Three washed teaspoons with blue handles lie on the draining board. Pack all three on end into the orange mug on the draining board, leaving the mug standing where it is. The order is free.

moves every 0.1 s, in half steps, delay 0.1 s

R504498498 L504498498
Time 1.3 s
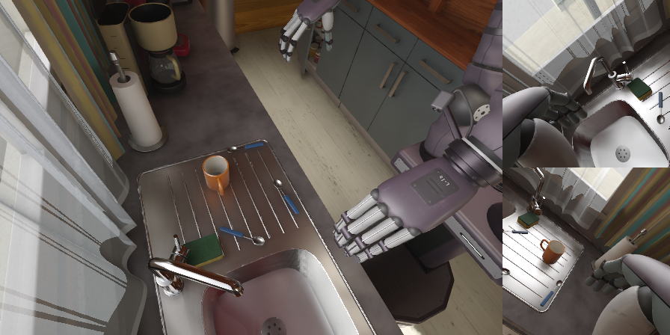C555 R545602423500600500407500463114t515476637i521609641m504609641r487610636l472611618e658539422 L553599294500600500593500537114t515524637i521391641m504391641r487390636l472389618e671539285

hold
Ri501500500r500488501l500497502
Ri502500500m501500500r501451491l498472508
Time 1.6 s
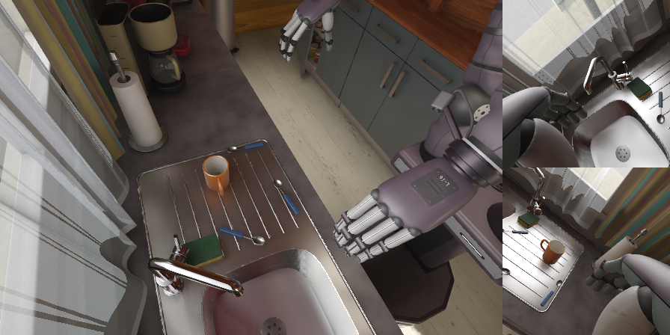C555 R545602423500600500407500463114t515476637i521609641m504609641r487607636l472610619e658539422 L554599294500600500593500537114t515524637i521391641m504391641r487390636l472389618e671539285

Ri502500500m502500500r502429464l501433494
Rm502500500r504441438l505425459
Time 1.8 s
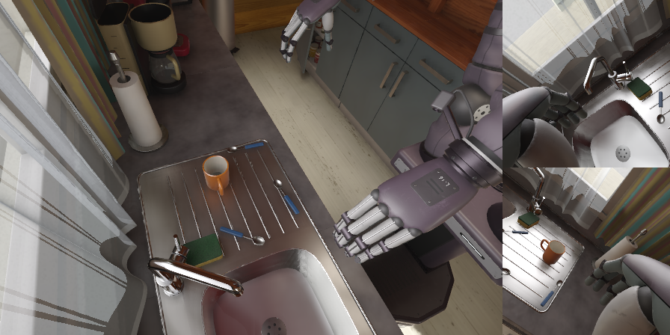C555 R545602423500600500407500463114t515475637i523609641m505609641r489559625l470576626e658539422 L554599294500600500593500537114t515524637i521391641m504391641r487390636l472389618e671539285

Ri501500500r502472451l506455439
Rr502494477
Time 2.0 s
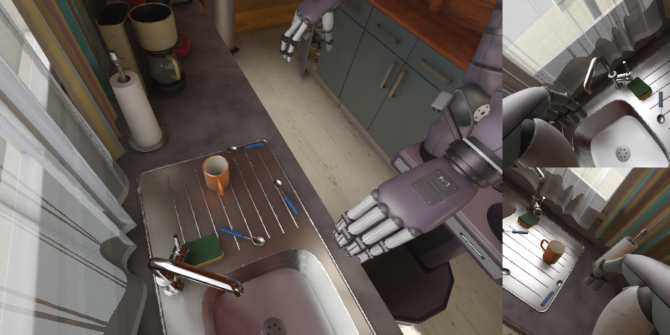C555 R545602423500600500407500463114t515475637i523609641m506609641r491532580l476529583e658539422 L554599294500600500593500537114t515524637i521391641m504391641r487390636l472389618e671539285

Rr501499492l501504482
Rt500501500i500499500m500499500r500501494l501501495
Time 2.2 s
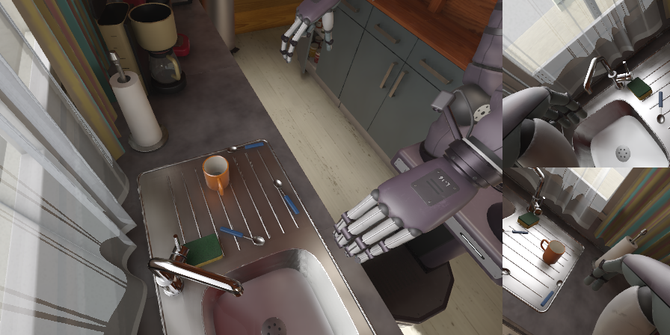C555 R545602423500600500407500463114t515475637i524609641m506609641r492531575l477531565e658539422 L554599294500600500593500537114t515524637i521391641m504391641r487390636l472389618e671539285

R501498496t500511502i500488500m500488500
R496500489500498500500t500514502
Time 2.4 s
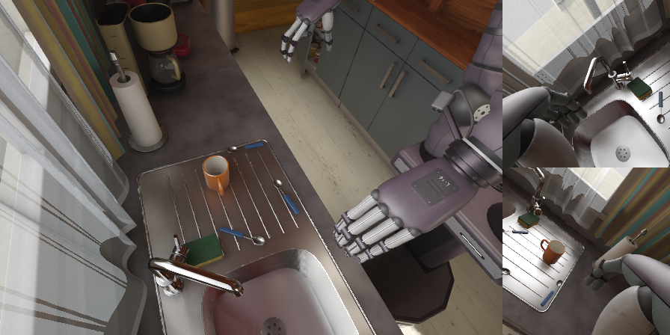C555 R545602423500600500407500463114t515477638i524606641m506606641r491532571l477532563e658539422 L554599294500600500593500537114t515524637i521391641m504391641r487390636l472389618e671539285

R487504475500494500500t500515502i500489500m500488500
R476510458500490500500i500489500m500488500
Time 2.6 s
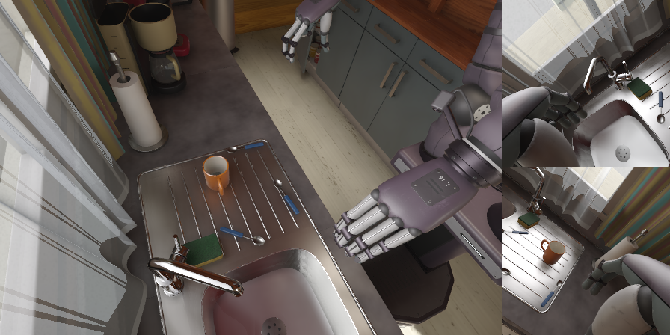C555 R544603421501600500407500462094t515488639i524597641m506597641r491532570l477531563e657539422 L554599294500600500593500537114t515524637i521391641m504391641r487390636l472389618e671539285

R465518437500486500500i500488500m500488500
R454524419500482500500i500489500m500488500
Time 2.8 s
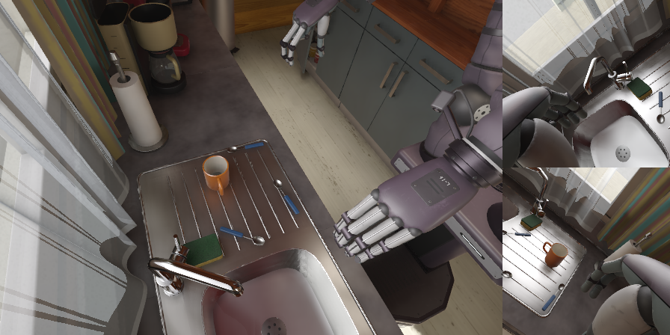C555 R541604417501600500409501459080t515494642i524589641m506589641r491532570l477531563e654539422 L554599294500600500593500537114t515524637i521391641m504391641r487390636l472389618e671539285

R447534406500480500500t500504498i500488500m500488500
R441540397501478501500t500509499i500488500m500488500
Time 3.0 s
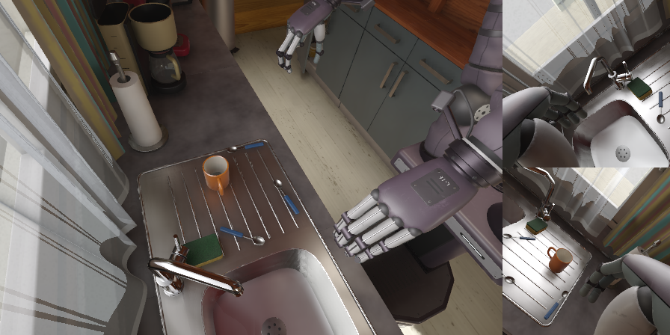C555 R537607410501600500411501454073t515494640i524582641m506582641r491532570l477531563e649539421 L554599294500600500593500537114t515524637i521391641m504391641r487390636l472389618e671539285

R441548395501478501500t500511500i500488500m500488500
R440552393500478500500t500511500i500488500m500488500
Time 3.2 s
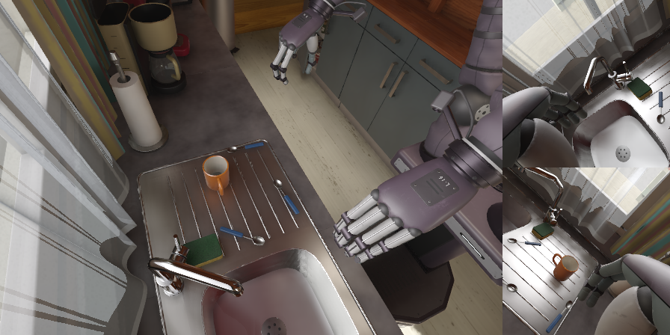C555 R532611401501600501414501448057t515501640i524574641m506574641r491532570l477531563e642540420 L554599294500600500593500537114t515524637i521391641m504391641r487390636l472389618e671539285

R440554396499480501500t500510500i500494500m500495500
R440556396499480501500t500509500i500494500m500495500
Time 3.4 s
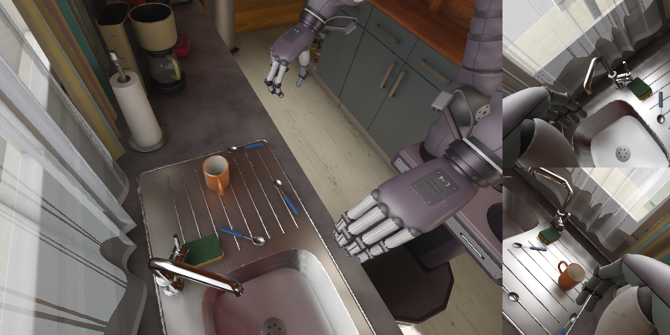C555 R526615393501600501418501443044t515508640i524567641m506567641r491532570l477531563e635541418 L554599294500600500593500537114t515524637i521391641m504391641r487390636l472389618e671539285

R441560397499480501500t500508500
R443562399500480500500t500508500
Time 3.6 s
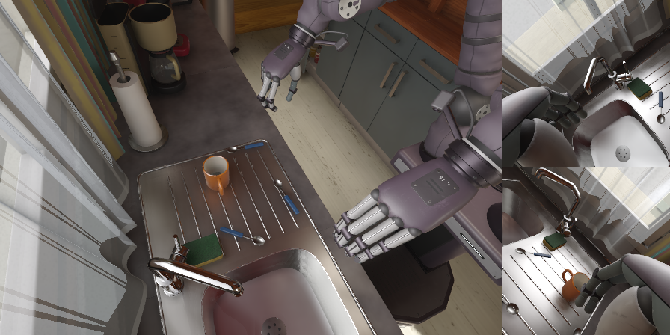C555 R521620384501600501421501439037t515513640i524565641m506566641r491532570l477531563e628543415 L554599294500600500593500537114t515524637i521391641m504391641r487390636l472389618e671539285

R443564399500480500500t500502499i500497499m500497499r500500499l500500499
R443566399501480501500t501514497i499492497m500492497r500500497l500501497
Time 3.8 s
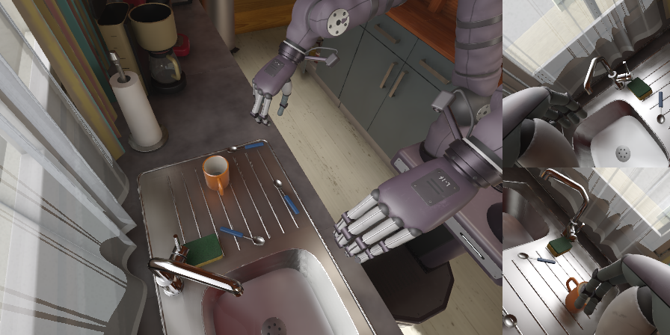C555 R516626376502600501425502434032t515517640i524564641m506564641r491532570l477531563e620545412 L554599294500600500593500537114t515524637i521391641m504391641r487390636l472389618e671539285

R443568402500480503500t500505499i500498499m500498499r500500499l500500499
R444570403499480501500t500513498i499496499m500496498r500500498l500501498
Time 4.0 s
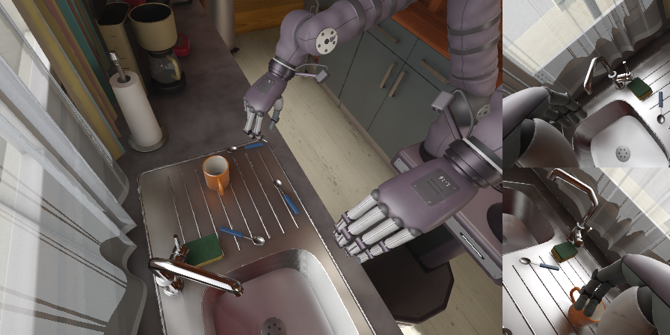C555 R511631368501600501429502430020t516524638i523559639m506560639r491532568l477532561e612548408 L554599294500600500593500537114t515524637i521391641m504391641r487390636l472389618e671539285

R444570403499480501500t499495502i501506502m500505502r500500502l500500502
R444572403499480501500
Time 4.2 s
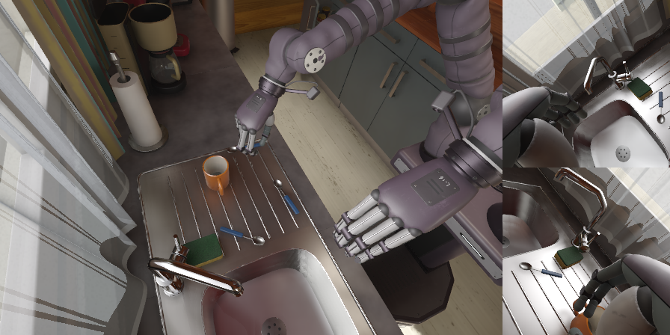C555 R507637360501600501433502426018t516527638i523560639m506560639r491532568l477532561e605553405 L554599294500600500593500537114t515524637i521391641m504391641r487390636l472389618e671539285

R446574404500480503500
R446576407500478500500i500501500
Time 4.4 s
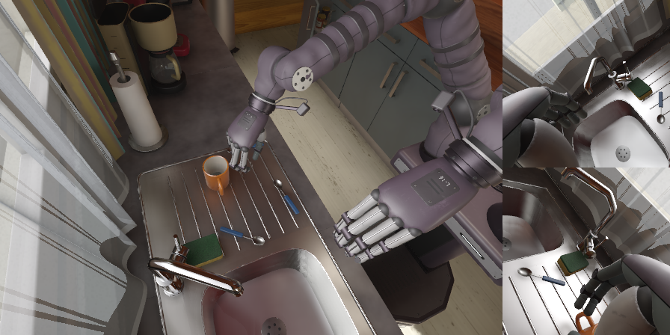C555 R502644352501600501437502422029t515520640i524564641m506564641r491532570l477532563e598558400 L554599294500600500593500537114t515524637i521391641m504391641r487390636l472389618e671539285

R448578408500476500500
R446580410500474500500
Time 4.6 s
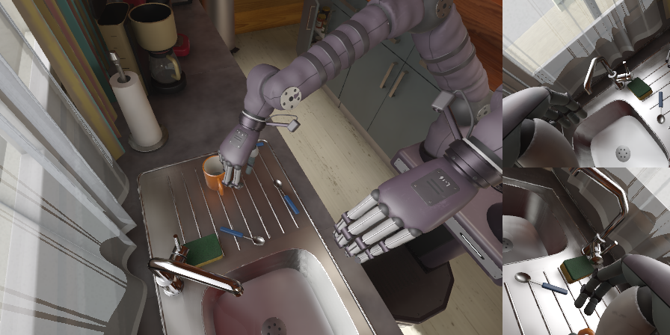C555 R497650344502600502443502418030t515520640i524564640m506564641r491532570l477532563e591565396 L554599294500600500593500537114t515524637i521391641m504391641r487390636l472389618e671539285

R451582414500474503500
R454582419500472503500
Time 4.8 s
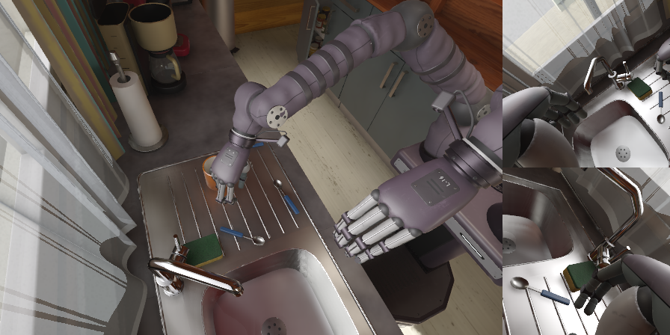C555 R493657337501600502449502414030t515520640i524564640m506564641r491532570l477532563e584574391 L554599294500600500593500537114t515524637i521391641m504391641r487390636l472389618e671539285

R462578432499472501500
R468570445499472501500
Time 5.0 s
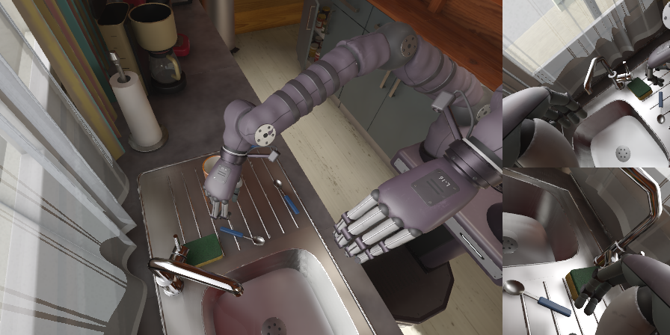C555 R489664330501600502456502410030t515520640i524564640m506564641r491532570l477532563e579583386 L554599294500600500593500537114t515524637i521391641m504391641r487390636l472389618e671539285

R478554462500478500500
R489538477500484500500
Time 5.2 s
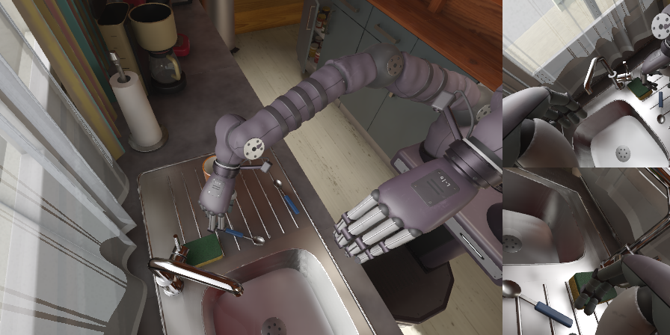C555 R486669327501600502463502407030t515520640i524564640m506564641r491532570l477532563e576591383 L554599294500600500593500537114t515524637i521391641m504391641r487390636l472389618e671539285

R495520488500490500500
hold
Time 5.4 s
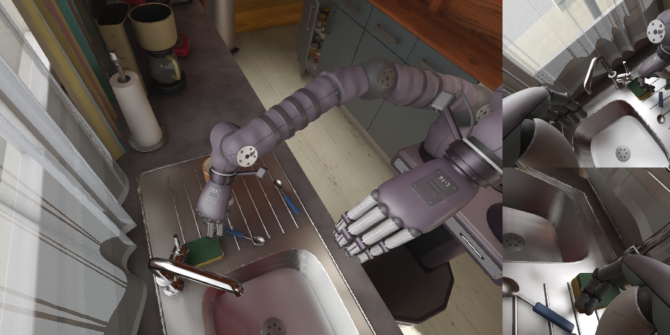C555 R486672325501600502467502406030t515520640i524564640m506564641r491532570l477532563e575595381 L554599294500600500593500537114t515524637i521391641m504391641r487390636l472389618e671539285

R501502499
hold
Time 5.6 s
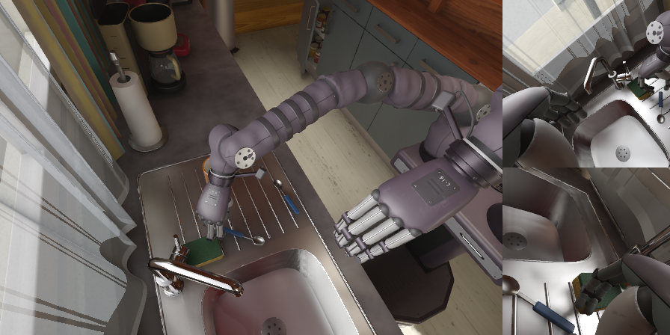C555 R486672325501600502468502405030t515520640i524564640m506564641r491532570l477532563e575596380 L554599294500600500593500537114t515524637i521391641m504391641r487390636l472389618e671539285

hold
hold
hold
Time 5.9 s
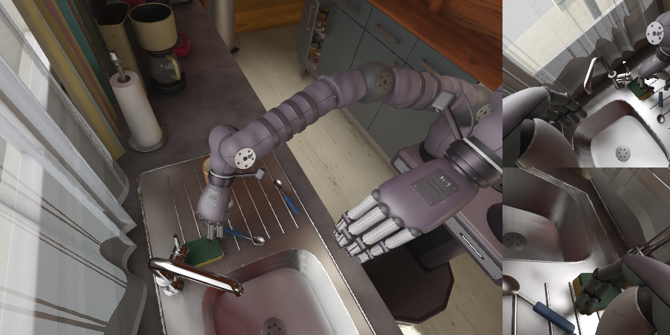C555 R486672325501600502467502405030t515520640i524564640m506564641r491532570l477532563e575596380 L554599294500600500593500537114t515524637i521391641m504391641r487390636l472389618e671539285

hold
R503496500
R506494500
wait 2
